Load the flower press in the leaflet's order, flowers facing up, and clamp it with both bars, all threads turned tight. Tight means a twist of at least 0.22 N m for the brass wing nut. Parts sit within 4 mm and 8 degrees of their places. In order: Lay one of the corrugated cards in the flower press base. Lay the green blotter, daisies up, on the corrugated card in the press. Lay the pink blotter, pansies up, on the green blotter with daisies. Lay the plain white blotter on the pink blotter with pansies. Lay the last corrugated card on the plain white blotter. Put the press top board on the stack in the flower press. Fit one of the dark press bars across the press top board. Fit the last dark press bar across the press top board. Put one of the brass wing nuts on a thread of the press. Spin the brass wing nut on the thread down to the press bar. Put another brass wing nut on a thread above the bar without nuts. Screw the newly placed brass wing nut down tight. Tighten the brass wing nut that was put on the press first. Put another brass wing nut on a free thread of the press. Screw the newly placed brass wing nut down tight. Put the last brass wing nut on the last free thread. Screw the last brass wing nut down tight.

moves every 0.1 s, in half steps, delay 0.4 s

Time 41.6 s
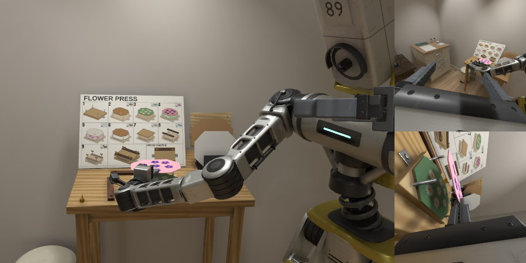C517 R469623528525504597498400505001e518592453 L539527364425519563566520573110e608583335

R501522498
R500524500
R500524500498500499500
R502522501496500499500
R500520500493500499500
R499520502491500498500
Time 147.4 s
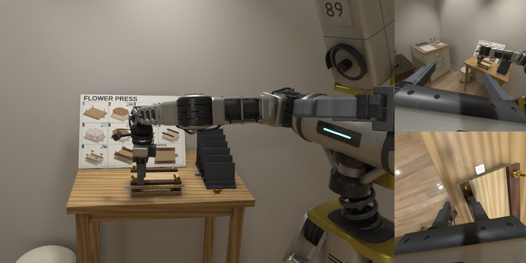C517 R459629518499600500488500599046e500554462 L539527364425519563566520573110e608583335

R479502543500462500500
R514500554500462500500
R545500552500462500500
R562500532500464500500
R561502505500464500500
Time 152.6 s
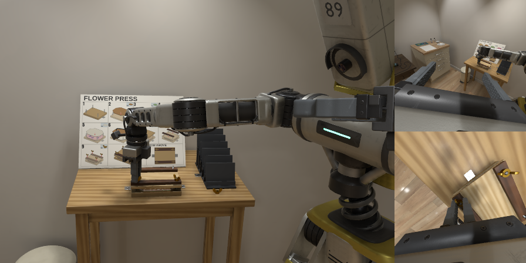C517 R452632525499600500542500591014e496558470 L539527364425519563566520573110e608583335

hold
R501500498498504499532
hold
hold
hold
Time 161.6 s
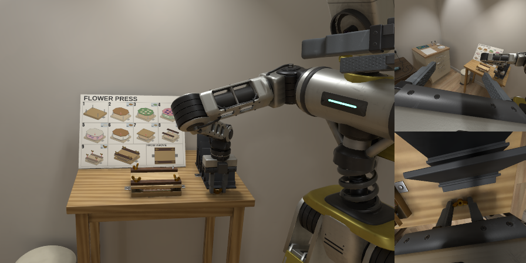C517 R522643537500600500597500523033e495557477 L539510364425519563566520573110e608566335

R431448473485480505500
R417454484486474507500
R413458507490472505500
R418468537499474502500
R424478564506474500500
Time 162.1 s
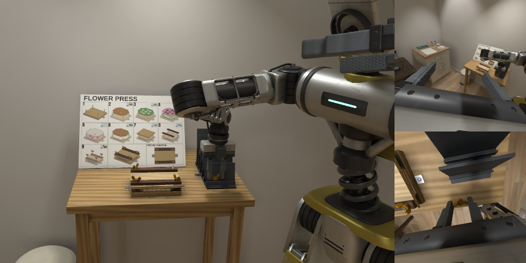C517 R515627535499600496596502529033e495545473 L539510364425519563566520573110e608566335

R428488578508474499500
R431492580511474499500
R437500573511478499500
R447508562510480501500
R467524538506488502500
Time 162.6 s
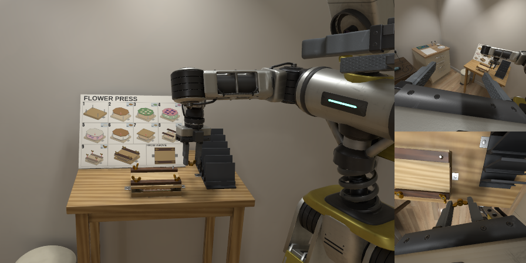C517 R492618545500600493584504554033e492542480 L539510364425519563566520573110e608566335

R487534515
R499526502502500501500
hold
hold
hold
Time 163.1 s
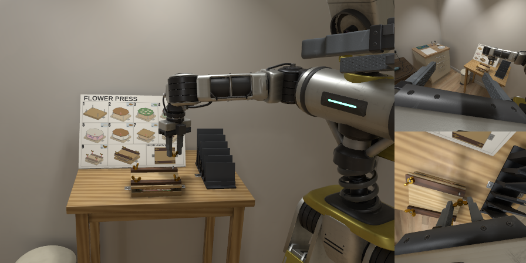C517 R481621558501600499576500565033e491547490 L539510364425519563566520573110e608566335

R498510499
R498518496
R500518497
R498512499
R500508500
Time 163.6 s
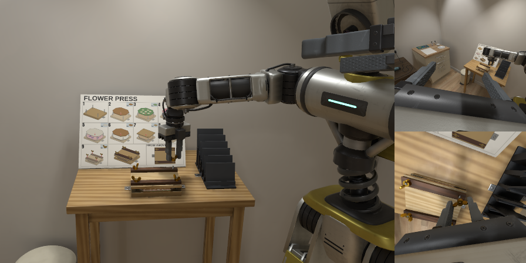C517 R481624558500600500576500565033e491549490 L539510364425519563566520573110e608566335

R500506500
R502506501
R502506501
R500506500
R498506499
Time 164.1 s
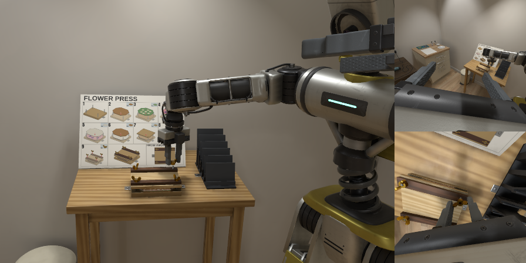C517 R481627558500600500576500565033e491550490 L539510364425519563566520573110e608566335

R500508500
R500508500
hold
hold
hold
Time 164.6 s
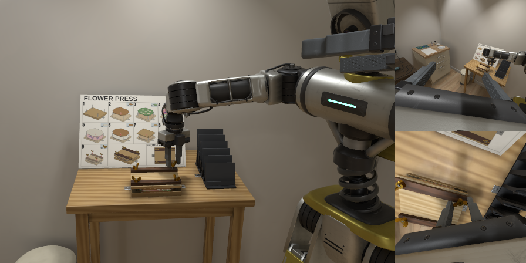C517 R481629558500600500576500565033e491551490 L539510364425519563566520573110e608566335

R500500500502500501512
hold
hold
hold
R500498500
R500496500
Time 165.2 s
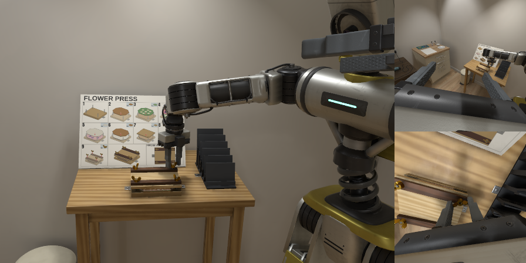C517 R481630558500600501576500565045e491551490 L539510364425519563566520573110e608566335

R500494500
R500492500499500502500
hold
R500496500
hold
hold
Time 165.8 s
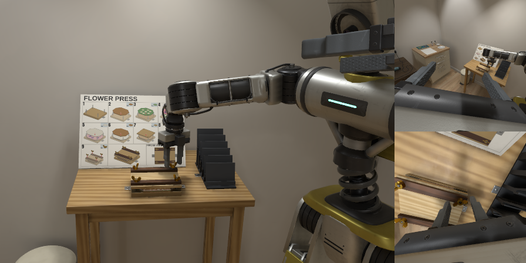C517 R481628558499600500576501565045e491551490 L539510364425519563566520573110e608566335

hold
R511502475501500498500
R517502449
R498500451
R468500470
R449502488498498499500
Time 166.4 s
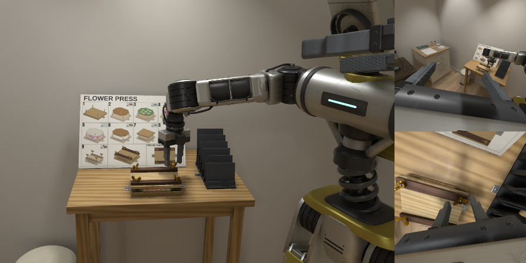C517 R482628556500600500576500565045e491550488 L539510364425519563566520573110e608566335

R448502503
R457500529500498500500
R468500549
R497500553500498500500
R527500539500496500500
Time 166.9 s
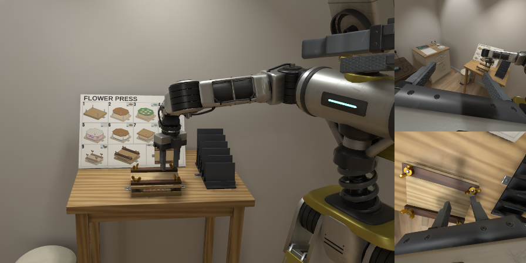C517 R475629549500600500575500566045e492550483 L539510364425519563566520573110e608566335

R547500509
R555500482
R539500454500498500500
R517500443
R484500454500496500500
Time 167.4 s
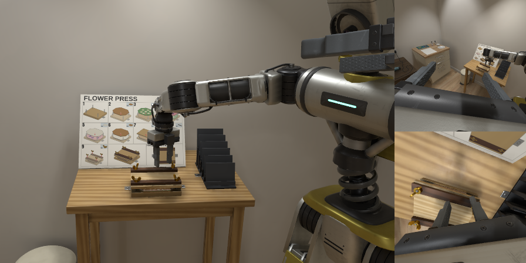C517 R475629558500600500574500567045e491551491 L539510364425519563566520573110e608566335

R460502476
R447502507
R450502536500498500500
R476500553500496500500
R504500551
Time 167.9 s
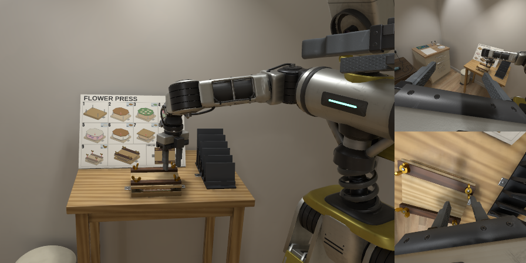C517 R478629548500600501573499569046e492549482 L539510364425519563566520573110e608566335

R535500530
R551500505502498501500
R552500473500496500500
R537500450
R507500446500498500500
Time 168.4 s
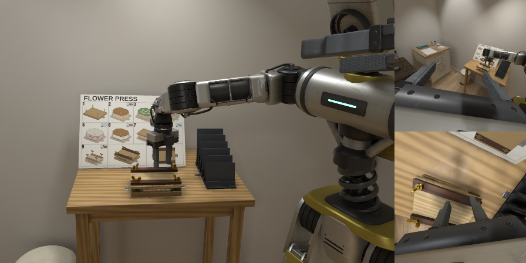C517 R472629557501600500571500570045e491551491 L539510364425519563566520573110e608566335

R477502459500498500500
R454502486
R443502514500496500500
R458500543500496500500
R480500554
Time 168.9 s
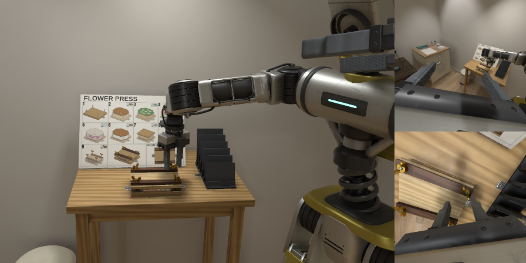C517 R480629549500600501570500572046e492549482 L539510364425519563566520573110e607566335

R518500544500498500500
R543500524
R555500494502498501500
R551500468
R529500448500496497500
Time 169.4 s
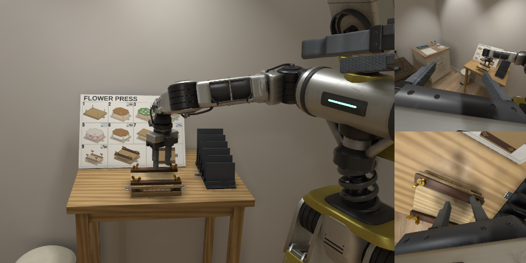C517 R472629556500600500568500574045e491551491 L539510364425519563566520573110e608566335

R500500448
R468502467500498500500
R448502493499498502500
R446500522
R461500546500498500500
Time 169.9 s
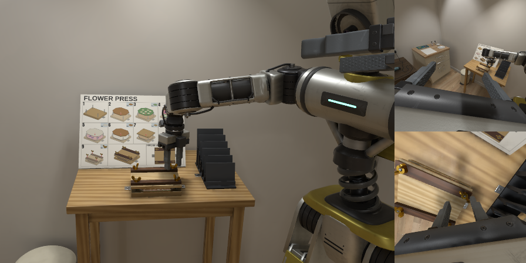C517 R481629550500600501566499575046e492550482 L539510364425519563566520573110e608566335

R493500552500496500500
R526500541
R545500512502498501500
R552500489502498501500
R538504496500498500500
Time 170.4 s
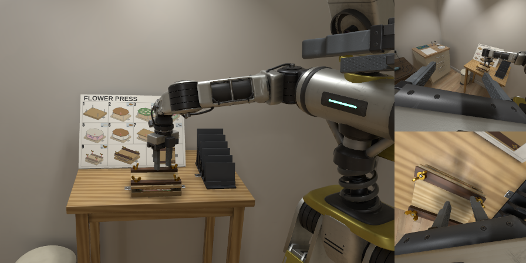C517 R471629554500600500565500576045e491551490 L539510364425519563566520573110e608566335

R521506513
R505508515
R500510506
hold
hold
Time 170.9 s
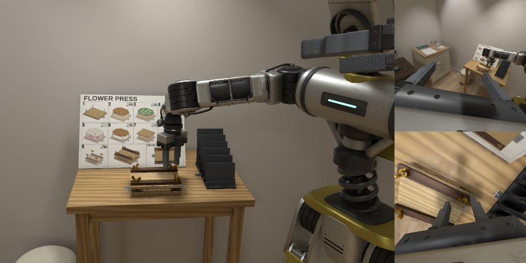C517 R480630557500600500563500577045e491551490 L539510364425519563566520573110e608566335

R500500500
hold
R500500500500500500460
R500500500500500500460
R500500500500500500460
R500500500500500500486
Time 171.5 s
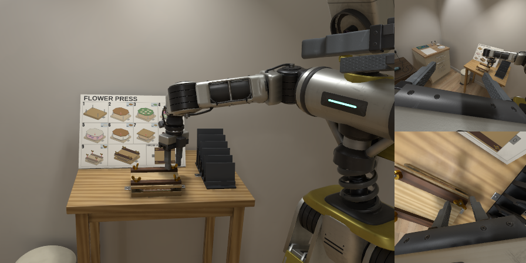C517 R481631558500600500563500577045e491552491 L539510364425519563566520573110e608566335

R500500500500508500500
R500500500500546500500
R500500500500586500500
R500500500500606500500
R500500500500612500500
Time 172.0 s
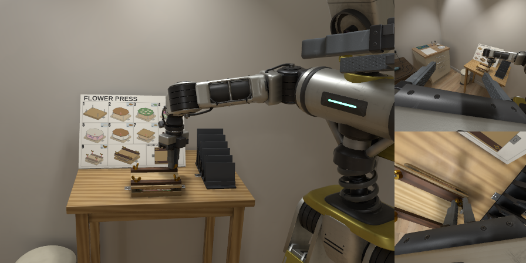C517 R481631558500600500565500576013e491552491 L539510364425519563566520573110e608566335

R500500500500612500500
R500500500500612500500
R500500500500612500500
R498500499500612500500
R498500499500612500500
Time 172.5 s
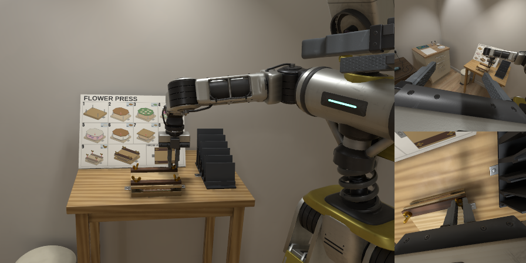C517 R481631558500600500600500495013e491549492 L539510364425519563566520573110e608566335

R498500499500612500500
R497500500500612500500
R497500500500612500500
R497500500502612501500
R499500502502614501500
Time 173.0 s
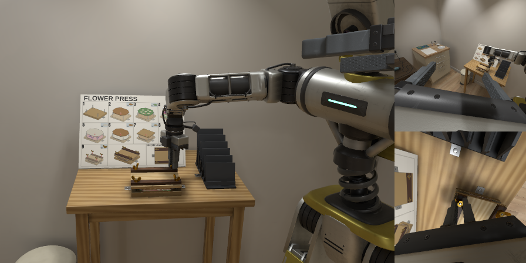C517 R481631558500600500548500412013e490547493 L539510364425519563566520573110e608566335

R499500502502614501500
R499500502500608500500
R499500502500570500500
R499500502500530500500
hold
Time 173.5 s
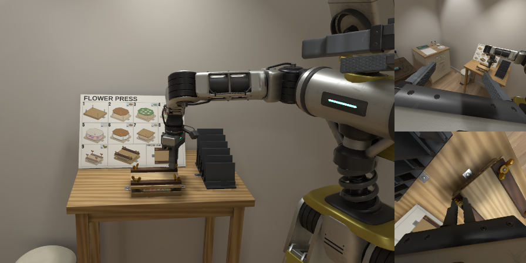C517 R481631558500600500451500413014e490545493 L539510364425519563566520573110e608566335

hold
R499500502502506501532
hold
hold
hold
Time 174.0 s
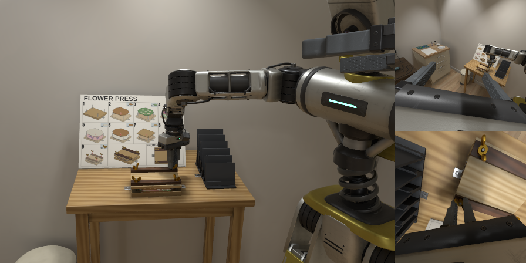C517 R481631558501600500428500430014e490545494 L539510364425519563566520573110e608566335

hold
hold
R501478498500500500505
R501452498502500501508
R508430494506500511500
R516418487515500523500
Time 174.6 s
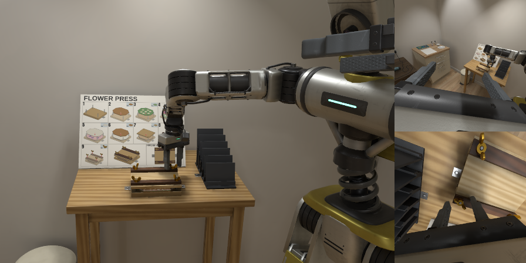C517 R481631558500600500427500432046e490544494 L539510364425519563566520573110e608566335

R524410484524500534500
R528412482527500539500
R527426484525500535500
R522444487519500527500
R511470494510500513500
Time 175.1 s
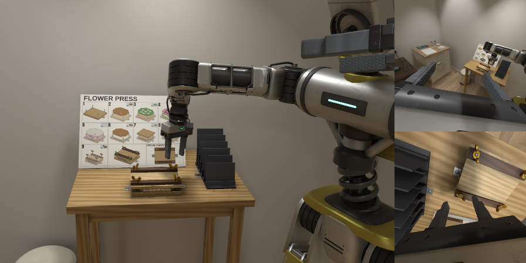C517 R483616556488599508427497432054e492531483 L539510364425519563566520573110e608566335

hold
R500500500500500500500
hold
hold
hold
